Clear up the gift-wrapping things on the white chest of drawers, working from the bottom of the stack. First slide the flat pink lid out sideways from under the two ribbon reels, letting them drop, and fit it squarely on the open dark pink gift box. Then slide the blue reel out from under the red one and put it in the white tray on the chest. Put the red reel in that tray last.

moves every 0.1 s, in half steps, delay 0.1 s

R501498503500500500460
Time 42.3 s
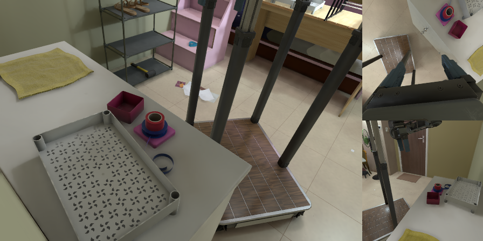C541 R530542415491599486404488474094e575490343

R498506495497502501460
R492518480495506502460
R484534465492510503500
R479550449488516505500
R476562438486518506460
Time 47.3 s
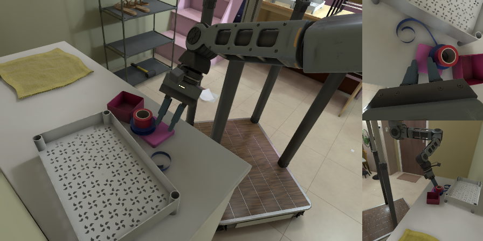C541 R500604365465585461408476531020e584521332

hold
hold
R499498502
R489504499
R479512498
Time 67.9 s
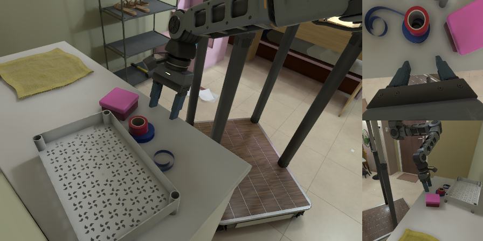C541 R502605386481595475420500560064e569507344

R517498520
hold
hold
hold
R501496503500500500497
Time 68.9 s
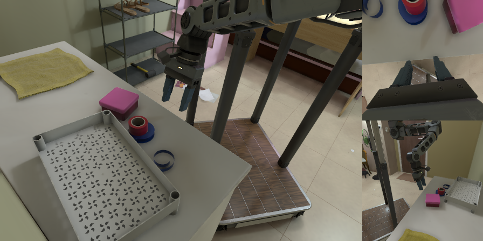C541 R506605390481595476420500560052e569507344

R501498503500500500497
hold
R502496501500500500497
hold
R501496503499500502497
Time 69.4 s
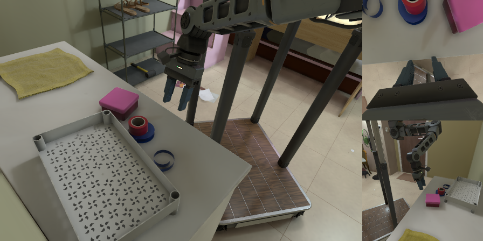C541 R506605390482595476420500560046e569507344

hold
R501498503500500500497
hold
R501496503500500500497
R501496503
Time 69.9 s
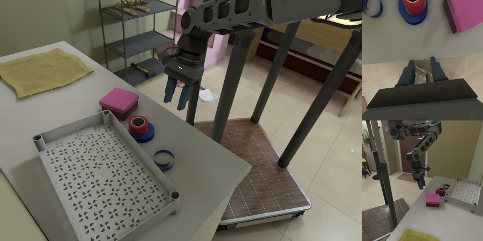C541 R506605390481595476420499560037e569507344

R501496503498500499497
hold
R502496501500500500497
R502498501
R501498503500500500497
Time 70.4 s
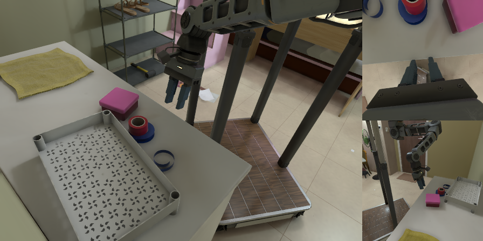C541 R506605390482595476420500560031e569507344

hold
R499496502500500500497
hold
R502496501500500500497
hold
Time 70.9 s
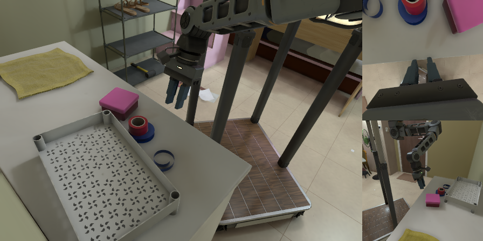C541 R506605390482595476420500560022e569507344

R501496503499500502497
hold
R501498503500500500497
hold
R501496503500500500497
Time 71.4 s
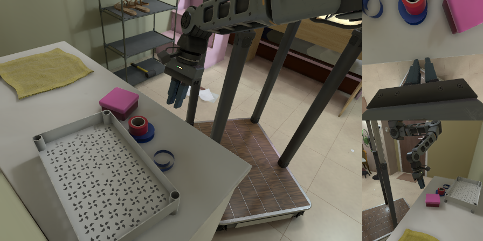C541 R506605390481595476420500560016e569507344

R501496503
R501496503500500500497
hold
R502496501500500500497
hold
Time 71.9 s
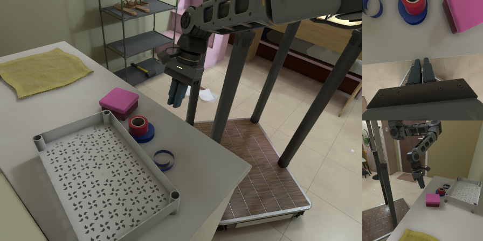C541 R506605390481595476420500560006e569507344

R499498502497500501540
R494496495494500504540
R487494482490500506540
R476494468485500512540
R469494459478500516540
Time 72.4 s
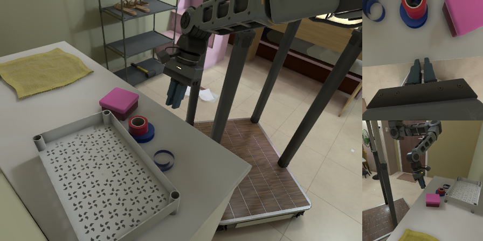C541 R503605387478593471420500560021e569507345

R466492456475500519540e490494511
R466490456477500518540e489492512
R474492464481500515540e489494512
R481494475486500511532e495498506
R490494488
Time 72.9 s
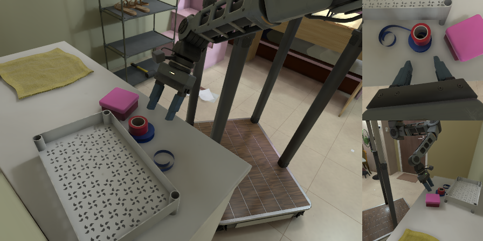C541 R495604375465581454420500560066e566505348

hold
hold
hold
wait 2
R502498505
hold
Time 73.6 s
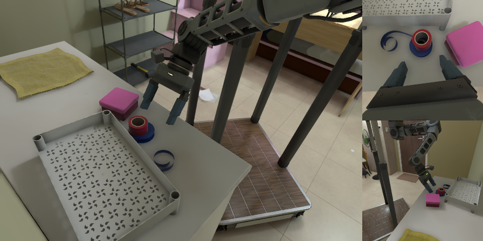C541 R494604374464580452420500560084e566506348

hold
hold
R489502487499500502497
R476506472
R467510459
R464512457498500499500
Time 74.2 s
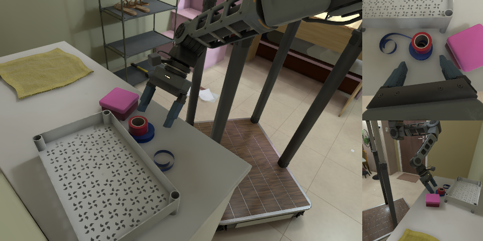C541 R491605370463580452420500560081e566508347

R472512463
R480508474
R490504488
hold
hold
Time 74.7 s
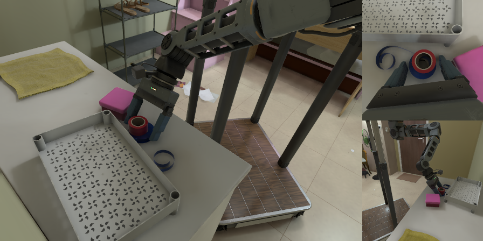C541 R485608363464580452420501560081e566511347

R502496501499500502497
R502496501
hold
R501496503500500500497
hold
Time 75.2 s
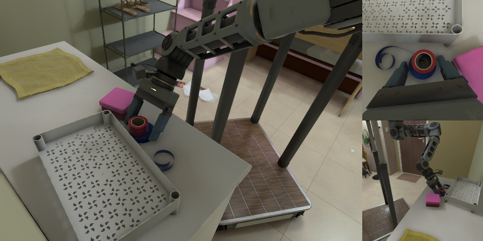C541 R485608363463579451420500560076e566511347

R501496503500500500497
hold
R502496501500500500497
Re499492502
R501496503500500500497
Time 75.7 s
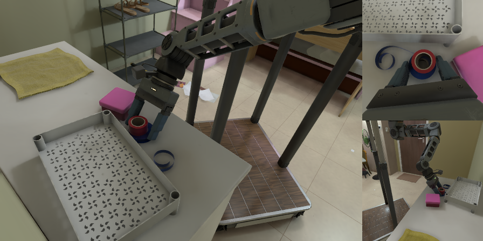C541 R485608362463580452420500560070e566510347

hold
R501498503500498500497
hold
R501496503500500500500
hold
